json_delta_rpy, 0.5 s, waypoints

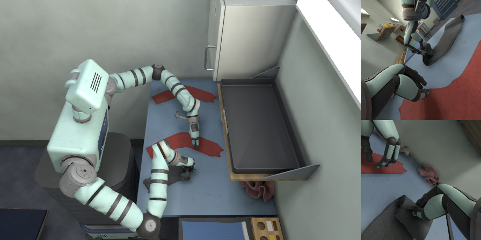R 503 -79 48, 11 0 -99, 99 -9 11, 1, tips 13 28 105, 18 42 105, 4 42 106. L 532 68 38, 3 -14 -99, -20 97 -15, 9, tips 13 -29 104, 18 -50 105, 3 -50 105. Base. Camera 485 -621 1072, -2 63 -77, 100 0 -2

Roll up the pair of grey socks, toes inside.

{"right": {"position": {"x": -8.7, "y": 2.6, "z": 8.0}, "rotation": {"roll": -1.4, "pitch": -14.4, "yaw": 4.7}, "grip": 0.00, "thumb": {"thumb_x": 5.8, "thumb_y": 38.4, "thumb_z": -22.2}, "index": {"index_x": -3.7, "index_y": -25.6, "index_z": -15.3}, "middle": {"middle_x": 0.8, "middle_y": -14.8, "middle_z": -9.1}}, "left": {"position": {"x": 0.0, "y": 0.1, "z": -0.1}, "thumb": {"thumb_x": 0.1, "thumb_y": 0.2, "thumb_z": 0.0}, "index": {"index_x": 0.0, "index_y": -0.1, "index_z": 0.0}}, "base": {"forward": -0.1, "left": 0.0, "turn_left": 0.0}}
